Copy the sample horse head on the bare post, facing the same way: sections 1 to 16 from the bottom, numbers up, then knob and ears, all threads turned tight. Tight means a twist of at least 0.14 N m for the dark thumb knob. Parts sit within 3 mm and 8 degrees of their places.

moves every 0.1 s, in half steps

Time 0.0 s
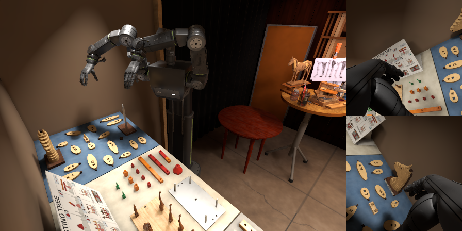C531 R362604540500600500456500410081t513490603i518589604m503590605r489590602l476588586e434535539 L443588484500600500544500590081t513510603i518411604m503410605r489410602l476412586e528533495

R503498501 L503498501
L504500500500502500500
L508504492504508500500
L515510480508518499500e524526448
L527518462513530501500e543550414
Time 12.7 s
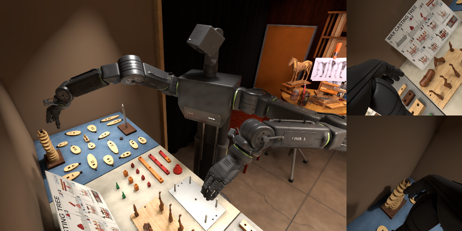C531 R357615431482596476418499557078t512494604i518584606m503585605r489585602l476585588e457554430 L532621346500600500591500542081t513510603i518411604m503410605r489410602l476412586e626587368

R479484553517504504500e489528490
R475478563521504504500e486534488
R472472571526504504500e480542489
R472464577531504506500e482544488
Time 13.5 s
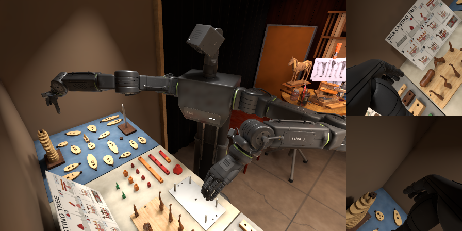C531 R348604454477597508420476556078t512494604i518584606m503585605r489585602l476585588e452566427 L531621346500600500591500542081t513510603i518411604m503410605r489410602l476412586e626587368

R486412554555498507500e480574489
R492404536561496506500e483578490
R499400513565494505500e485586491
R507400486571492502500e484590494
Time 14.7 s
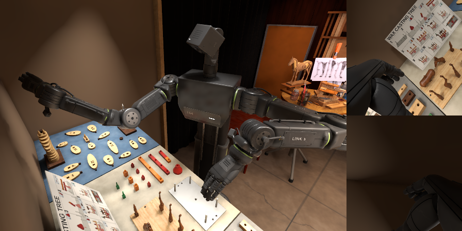C531 R357570431467520592415451480078t512494604i518584606m503585605r489585602l476585588e447609428 L532621345500600500591500542081t513510603i518411604m503410605r489410602l476412586e626586368

R512514447616514491500e439566592
R497516473619522494500e428550610
R495518483616522496500e427538623
R509522470607508500500e432530630
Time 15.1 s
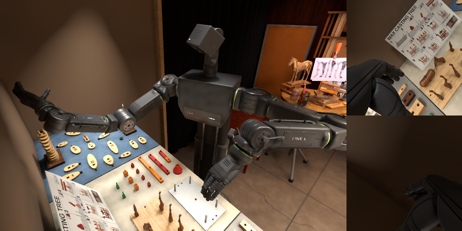C531 R359570423476460588411474463078t512494604i518584606m503585605r489585602l476585588e436620444 L531621346500600500591500542081t513510603i518411604m503410605r489410602l476412586e626586368

R545524433585480500500e445524624
R591532387563446495500e461518606
R632550356546420486500e474514587
R661574348538402473500e480506574
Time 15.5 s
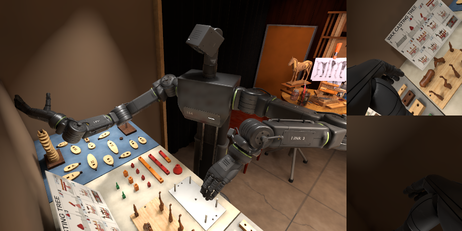C531 R369574408460430558421495439078t512494604i518584606m503585605r489585602l476585588e429623463 L531621346500600500591500542081t513510603i518411604m503410605r489410602l476412586e626586368

R668602360534392457500e476490571
R647614391524394440500e471468569
R606610433512406423500e466446567
R563596470500428409500e464428563
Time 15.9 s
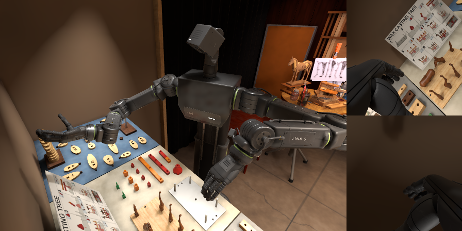C531 R391591386419442512470522407078t512494604i518584606m503585605r489585602l476585588e424620474 L532621346500600500591500542081t513510603i518411604m503410605r489410602l476412586e626586368

R533580501490448400500e467418560
R517568523483466394500e473420564
R514558542479482391500e479418563
R519554555478494389500e487426565
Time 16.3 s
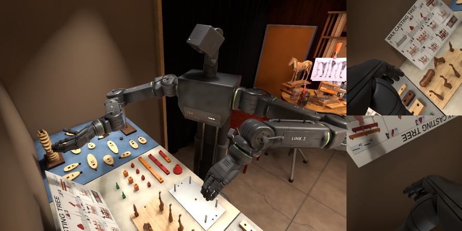C531 R394606387400494492506522403078t512494604i518584606m503585605r489585602l476585588e419608484 L531621346500600500591500542081t513510603i518411604m503410605r489410602l476412586e626586368

R530550563479504391500e493434564
R540546568481510395500e498442566
R550542570482516399500e503450562
R558536569484520402500e506458559
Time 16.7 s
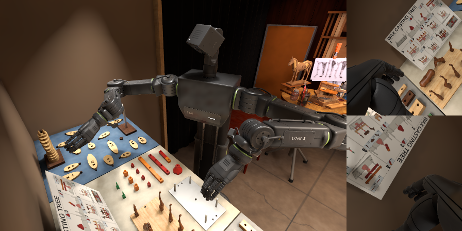C531 R400617397413549493511507401078t512494604i518584606m503585605r489585602l476585588e419598495 L531621346500600500591500542081t513510603i518411604m503410605r489410602l476412586e626586368

R564528568486524406500e508464558
R569520564488526412500e508470553
R569514559490526417500e510478552
R569510555491524423500e514484546
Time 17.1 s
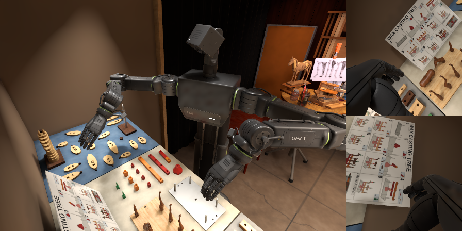C531 R411623408446584499499498400078t512494604i518584606m503585605r489585602l476585588e420593505 L531621346500600500591500542081t513510603i518411604m503410605r489410602l476412586e626586368

R566504548492524431500e512488543
R562500543494522440500e512490538
R554496535497520447500e512492532
R548494530497516453500
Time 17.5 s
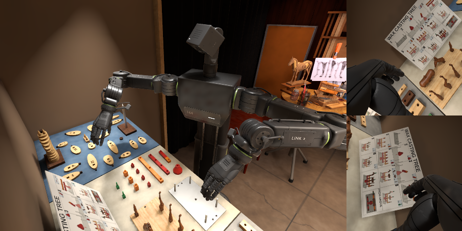C531 R422624415479598500485497401078t512494604i518584606m503585605r489585602l476585588e422591512 L531621346500600500591500542081t513510603i518411604m503410605r489410602l476412586e626586368

R541494524497514462500
R532494519498512470500
R523496512498508481500
R514496507500504489500
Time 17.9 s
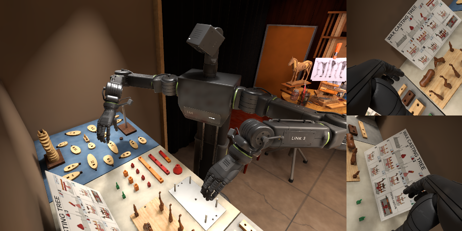C531 R428624419497600500478500403078t512494604i518584606m503585605r489585602l476585588e424590515 L531621346500600500591500542081t513510603i518411604m503410605r489410602l476412586e626586368

hold
R503498503
hold
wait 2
Rt500499500i501502499r500493500l500498501
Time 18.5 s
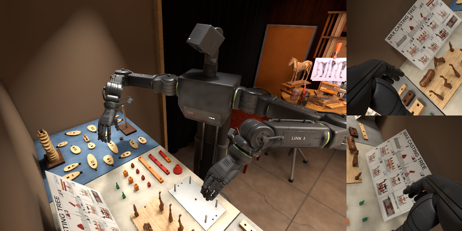C531 R429624419499600500477500403078t512494604i518584606m503585605r489585602l476585588e424590515 L531621346500600500591500542081t513510603i518411604m503410605r489410602l476412586e626586368

Rt500497499i502504499m501502500r500470495l502483505
Rt500496499i502505498m502504500r501454476l505458497
Rm502504500r502459457l506450474
Rm501503500l504467459
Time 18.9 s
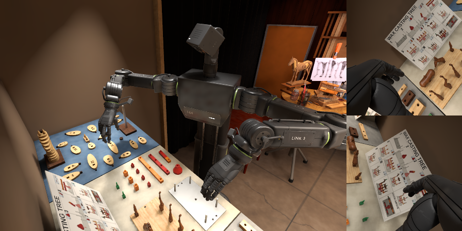C531 R429624419499600500477500403081t512490603i519586605m505588605r491539579l481543585e424590515 L531621346500600500591500542081t513510603i518411604m503410605r489410602l476412586e626586368

Rr500496479l501489467
Rr500499495l500501487
Rr501500498l501500498
R488498503499510498500t500504501i501499500m500495500r501500497l500501497
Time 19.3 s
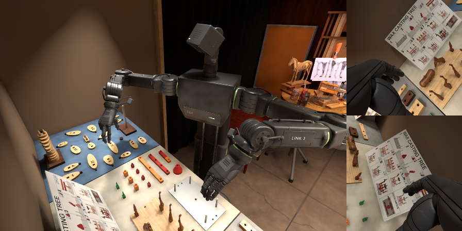C531 R429624419499600500477500403081t512490603i519586605m505590605r491534559l482532553e424590515 L531621346500600500591500542081t513510603i518411604m503410605r489410602l476412586e626586368

R462498503498528494500t500509503i500497501m500495501
R428500505496554491500t500501500i500501499m500498500l500501498
R395504508493576490500t500506501i500502499m500498500r500500499
R374516511493592488500t501518502i500496501m500492500r500500498l500500498
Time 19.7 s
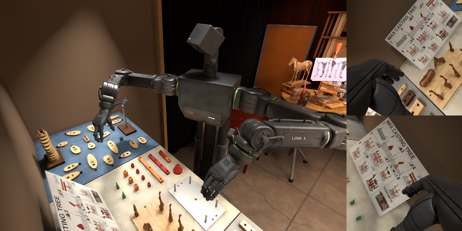C531 R420624419504600498455500411077t512494604i519582606m505586605r492534556l482533550e424590516 L531621346500600500591500542081t513510603i518411604m503410605r489410602l476412586e626586368

R364532513491600489500t500501500i500503499m500499500r500500499l501500500
R361554512487604490500t500510501i500497500m500493500r500500498l500500499
R362578514486604493500t500489498i501505499m500504500r500500501l500500501
R366598512485602496500
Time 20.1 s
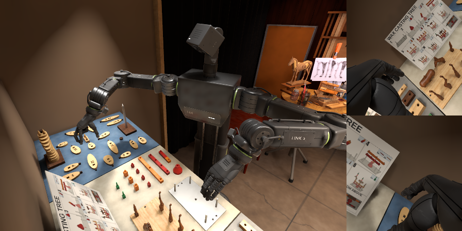C531 R397631420508599489414501448063t513503606i519578607m505580606r492534554l482533549e423592513 L531621346500600500591500542081t513510603i518411604m503410605r489410602l476412586e626586368

R370610512486598497500
R377620512485594500500t500496499i500503499
R384626513486590502500e483542425
R392634512486584504500e486546417
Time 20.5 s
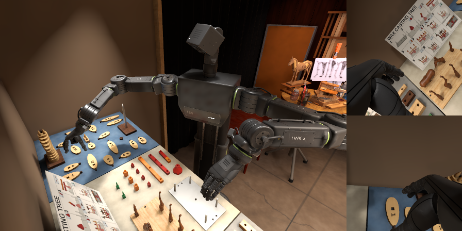C531 R376650421502598478400502499076t513494605i520583606m505585606r492534556l482533550e420597504 L531621346500600500591500542081t513510603i518411604m503410605r489410602l476412586e626586368

R397638509487580506500i500502499
R405642508490574507500
R414646509491568508500
R431638508492556508500
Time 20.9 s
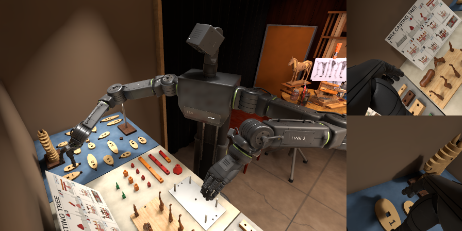C531 R360673422491596474408502540076t513494605i520581607m505585606r492534556l482533550e419607489 L531621346500600500591500542081t513510603i518411604m503410605r489410602l476412586e626586368

R455620506496540506500
R476586506498524505500
R493550503
hold
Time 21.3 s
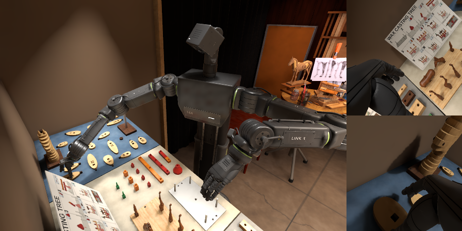C531 R353689423484595474417501556076t513494605i520581607m505585606r492534556l482533550e423616476 L531621346500600500591500542081t513510603i518411604m503410605r489410602l476412586e626586368

hold
hold
hold
hold
hold
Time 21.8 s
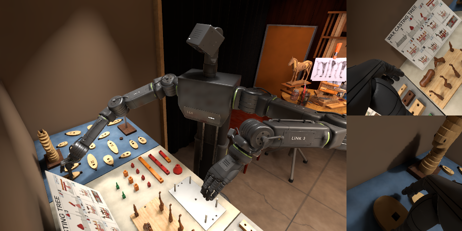C531 R353690423483595474417500556076t513494605i520581607m505585606r492534556l482533550e423617476 L531621346500600500591500542081t513510603i518411604m503410605r489410602l476412586e626586368

hold
R503496501
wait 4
R503502501
R501506502
R501510502
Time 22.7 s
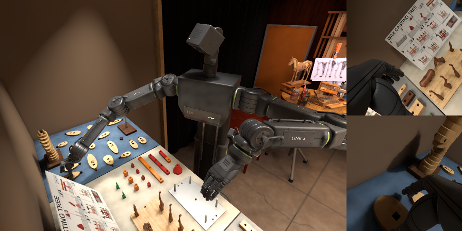C531 R353691423483595474417500556076t513494605i520582607m505585606r492534556l482533550e423617475 L531621346500600500591500542081t513510603i518411604m503410605r489410602l476412586e626586368

R501510502
R503510501
R503512501
R503512503
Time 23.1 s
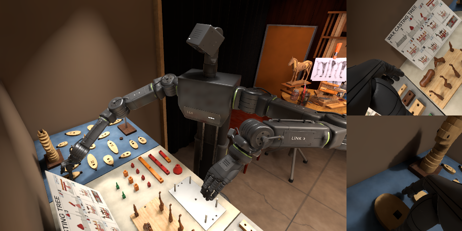C531 R353693422483595474417501556076t513494605i520582607m505585606r492534556l482533550e424618474 L531621346500600500591500542081t513510603i518411604m503410605r489410602l476412586e626586368

R503512503
R503510503
R503510501
R503510501
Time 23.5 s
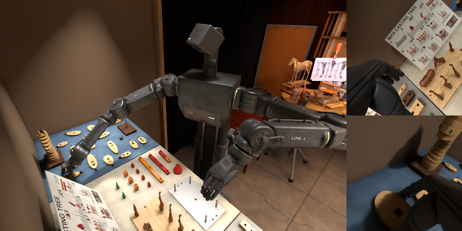C531 R353695423483595474417500556077t513494605i520582606m505585606r492534556l482533550e424620473 L531621346500600500591500542081t513510603i518411604m503410605r489410602l476412586e626586368

R503512501
R503512501
R501512502
R501510502
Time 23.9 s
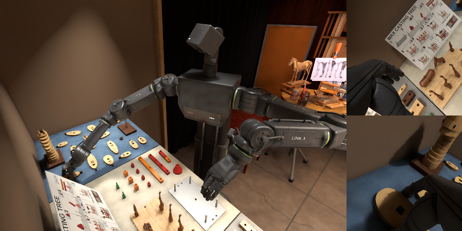C531 R353697423483595474417500556077t513494605i520582606m505585606r492534556l482533550e425621472 L531621346500600500591500542081t513510603i518411604m503410605r489410602l476412586e626586368

R503512501
R503498501
hold
Ri500502499
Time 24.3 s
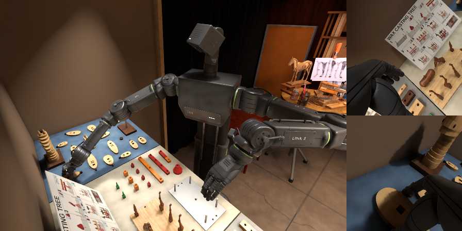C531 R353697423483595475417500556077t513494605i520583606m505585605r492534556l482533550e426621471 L531621346500600500591500542081t513510603i518411604m503410605r489410602l476412586e626586368

hold
hold
hold
R503498503502502504500t500503500i500503499m500497500
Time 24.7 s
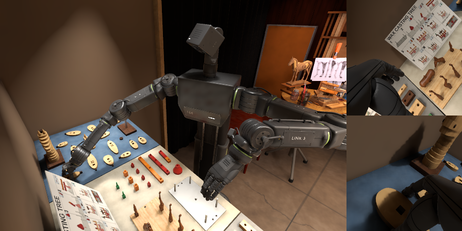C531 R353697423483595474417500556076t513494605i520581607m505585606r492534556l482533550e425621472 L531621346500600500591500542081t513510603i518411604m503410605r489410602l476412586e626586368

R503498503503502507500t500509500i500497499m500491500
R503498503505502507500t500511500i500495499m500489500
Rt500510500m500489500
R503498501t500510500i501494499m500488500
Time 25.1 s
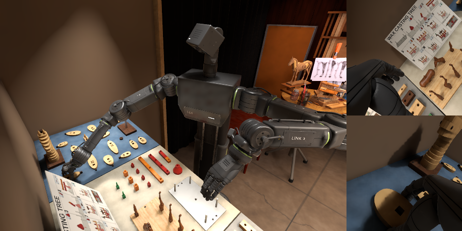C531 R353697423480595477418497557056t513506605i519576606m505573606r492534556l482533550e426622471 L531621346500600500591500542081t513510603i518411604m503410605r489410602l476412586e626586368

R503498501501500502500t500510500i501491500m500488500
Rt500499500i500502500m500500499
Rt500509500i499500500m500498499r500500499l500500499
Rt501519498i499496500m500494498r500500497l500500498
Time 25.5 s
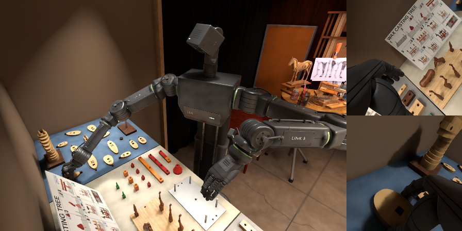C531 R353697423479595477418496557053t513507605i520575606m505571605r492534555l482533550e426622471 L531621346500600500591500542081t513510603i518411604m503410605r489410602l476412586e626586368

Rt501524497i499490500m500490498l501500498
Rt501521497m500489498l501500498
Rt501522496i499488499m500486497r500500498l501501498
Rr500500498
Rr500500498l500500498
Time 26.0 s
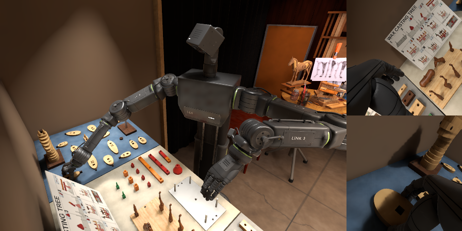C531 R353697423479595477418496557051t513508605i520574605m506570605r492534551l483534546e426622471 L531621346500600500591500542081t513510603i518411604m503410605r489410602l476412586e626586368

R503480501497498499500t501518497i500492500m499489498r500500498l500500498
R505452502496494495500t501516498i500493500m499491498r500500498
R515412504495480493500t501513499i500495500m500492499r500500498l500500498
R532376508497454493500t501512499m500493499r500501498
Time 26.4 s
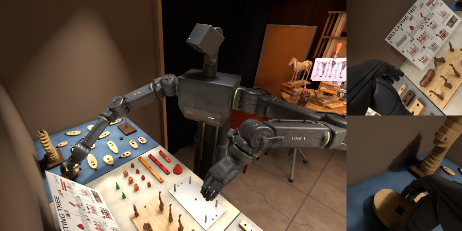C531 R354689423483595474415499552052t513508604i520574605m505570605r492534549l482534544e423618476 L531621345500600500591500542081t513510603i518411604m503410605r489410602l476412586e626586368

R548350510498428496500t501511499i500496500l500501499
R562336512499410498500t501510499m500494499l500501499
R568330512499400498500r499501499
R573332512499394498500t501509500i500496500l500501499
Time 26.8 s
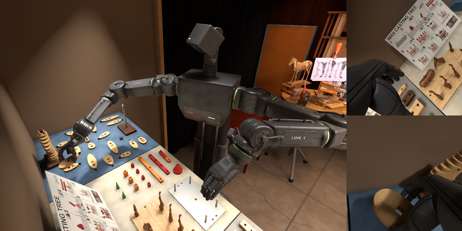C531 R364664424498595469400500507052t513507604i520574605m505570605r492535548l482535543e420604500 L531621346500600500591500542081t513510603i518411604m503410605r489410602l476412586e626586368

R572340510499392498500i500497500
R572354510498394501500m500495499r500501499
R569370509497396499500r500501500
R569386507497396499500
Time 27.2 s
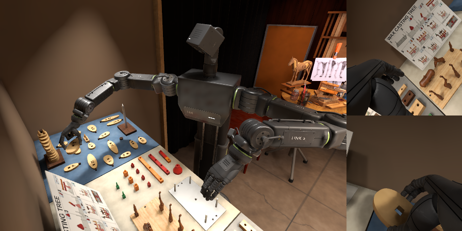C531 R376641426515595474413500451052t513507605i520574605m506570605r491536547l482535543e424593515 L531621346500600500591500542081t513510603i518411604m503410605r489410602l476412586e626586368

R569404507497394499500l500500501
R572426506497390499500
R574448505497388499500
R578468503497386499500
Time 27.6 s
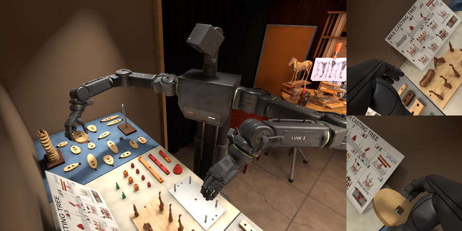C531 R387630428527595487456500410052t513507605i520574605m506570605r491536547l481535543e425591518 L531621346500600500591500542081t513510603i518411604m503410605r489410602l476412586e626586368

R573484503497394499500
R563492504499410498500
R545496503499434498500
R528496503499462498500
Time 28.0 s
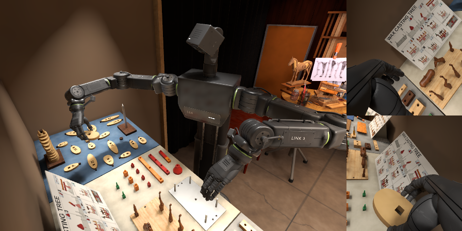C531 R396629428530595501502500400052t513507605i520574605m506570605r491536548l481535543e423593513 L531621346500600500591500542081t513510603i518411604m503410605r489410602l476412586e626586368

hold
hold
hold
hold
Rt500508499
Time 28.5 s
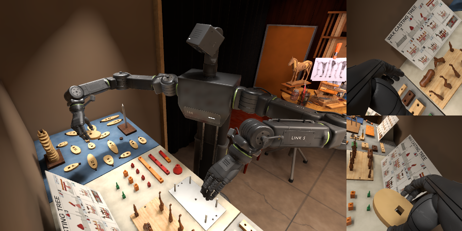C531 R397629429531595502506500400052t513507605i520574605m506570605r491536548l481535543e422593512 L531621346500600500591500542081t513510603i518411604m503410605r489410602l476412586e626586368

B500500494
B500500483
B501500469
B501500457
